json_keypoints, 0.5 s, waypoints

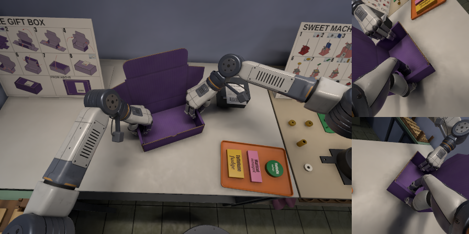R 620 -80 51, 1 1 -100, -11 99 1, 3, tips 17 38 124, 25 56 125, 9 55 124, -10 43 56, -22 42 51. L 620 138 26, 1 16 -99, -3 99 16, 5, tips 16 -31 123, 22 -51 123, 5 -51 121, -11 -46 60, -21 -42 51. Camera 314 118 631, 47 -18 -87, -31 -95 3
{"right": {"points": [618.7, -81.1, 170.9, 621.3, -91.3, 50.8, 618.8, -68.3, 51.1], "thumb": [16.9, 37.6, 123.6], "index": [24.8, 56.1, 125.4], "middle": [9.1, 55.2, 124.4], "ring": [-10.3, 43.0, 56.2], "little": [-22.2, 41.7, 50.7]}, "left": {"points": [619.0, 118.9, 144.7, 619.3, 150.5, 28.3, 620.1, 126.2, 24.4], "thumb": [15.9, -31.0, 123.2], "index": [22.4, -50.6, 122.9], "middle": [5.3, -50.6, 121.2], "ring": [-10.9, -46.2, 59.7], "little": [-21.4, -42.0, 50.7]}}

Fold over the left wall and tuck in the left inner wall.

{"right": {"points": [619.2, -85.1, 157.9, 620.5, -95.3, 38.0, 618.2, -75.4, 37.9], "thumb": [20.0, 71.9, 106.4], "index": [19.9, 37.9, 117.3], "middle": [5.3, 40.2, 116.4], "ring": [-10.6, 42.5, 56.0], "little": [-21.8, 41.7, 50.6]}, "left": {"points": [621.2, 108.1, 129.2, 620.0, 147.0, 15.3, 620.7, 127.6, 10.4], "thumb": [16.9, -39.9, 121.4], "index": [22.1, -48.9, 122.3], "middle": [6.3, -51.9, 121.9], "ring": [-10.4, -44.7, 58.1], "little": [-21.1, -41.9, 51.3]}}
